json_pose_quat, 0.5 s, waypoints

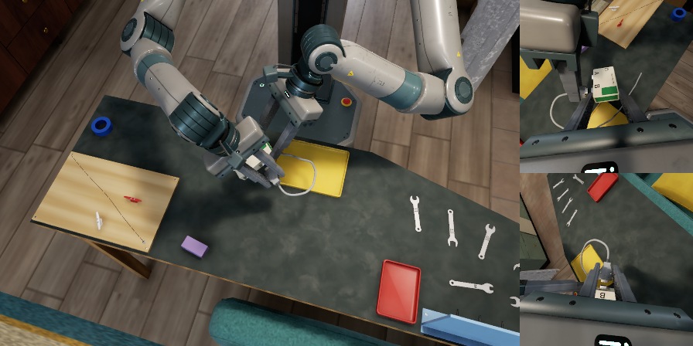R 679 67 141, -12 50 -86, 63 -63 -45, 30. L 606 36 156, 33 -34 -88, -71 -70 0, 59. Camera 1043 179 900, -43 -16 -89, -28 96 -4
{"right": {"position": [0.679, 0.067, 0.141], "rotation": [0.262, -0.903, -0.340, -0.032], "gripper": 0.030}, "left": {"position": [0.606, 0.036, 0.156], "rotation": [0.095, 0.894, -0.375, 0.226], "gripper": 0.059}}

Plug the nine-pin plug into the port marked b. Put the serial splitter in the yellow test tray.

{"right": {"position": [0.669, 0.058, 0.142], "rotation": [0.259, -0.903, -0.341, -0.028], "gripper": 0.001}, "left": {"position": [0.608, 0.037, 0.155], "rotation": [0.089, 0.895, -0.372, 0.230], "gripper": 0.049}}
